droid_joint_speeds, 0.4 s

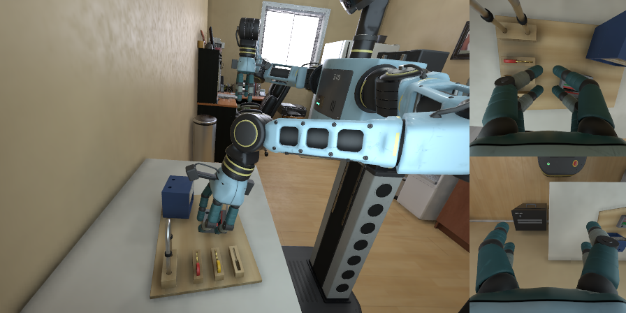R joints 88 39 -62 114 100 -115 -13, 390 -129 287, 0 0 -100, 0 100 0, 112, tips 19 -66 131, 19 66 131, -19 66 131, -19 -66 131. L joints 70 78 -83 113 -108 64 -40, 483 343 77, 32 -4 -95, 19 -98 10, 14, tips 19 15 131, 19 -15 131, -19 -15 131, -19 15 131. Torso joints 679. Base. Camera 478 715 394, -9 -92 -39, -99 5 9

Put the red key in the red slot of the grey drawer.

[0.00, 0.00, 0.00, 0.00, 0.00, 0.00, 0.00, 0.00, 0.000, 0.000, 0.000, 0.000, 0.000, 0.000, 0.000, 0.000, 0.000, 0.000, 0.000, 0.000, 0.13, -0.12, -0.11, -0.22, -0.24, 0.41, 1.75, 0.88, 0.000, 0.000, 0.000, 0.000, 0.000, 0.000, 0.000, 0.000, 0.000, 0.000, 0.000, 0.000, -0.001, 0.000, 0.000, 0.000]
